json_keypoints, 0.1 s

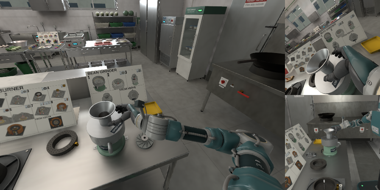R 522 -108 216, 48 79 -37, 85 -52 -1, 86, tips 15 -4 124, 21 98 126, 4 97 125, -12 98 121, -28 98 106. Base. Camera 130 -46 592, 72 -39 -57, -47 -88 0
{"arm": {"points": [463.5, -203.2, 260.5, 476.3, -80.1, 216.8, 566.8, -135.7, 215.8], "thumb": [14.9, -3.7, 124.5], "index": [21.4, 97.6, 125.8], "middle": [3.6, 97.4, 125.3], "ring": [-12.3, 97.5, 121.2], "little": [-27.5, 97.8, 105.8]}, "base": [0.0, 0.0, 0.000]}

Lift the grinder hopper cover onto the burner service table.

{"arm": {"points": [468.0, -188.3, 257.2, 487.8, -67.8, 213.7, 570.0, -121.8, 212.5], "thumb": [14.8, 0.0, 124.4], "index": [21.4, 94.5, 125.8], "middle": [3.6, 92.4, 125.3], "ring": [-12.3, 93.0, 121.2], "little": [-27.6, 94.9, 107.2]}}
